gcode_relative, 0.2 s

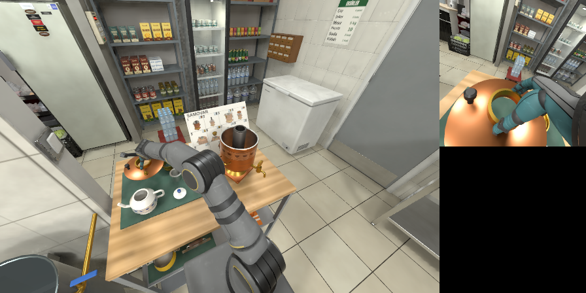R 643 258 1011, 11 39 -91, 96 -27 0, 69, tips 12 -2 106, 18 80 106, 3 80 105. Base. Camera 17 125 1559, 68 -31 -66, -42 -91 0

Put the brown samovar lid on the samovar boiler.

G91 G1 X-10.3 Y-37.1 Z27.0 A0.1 B-0.1 C1.5 S54.5
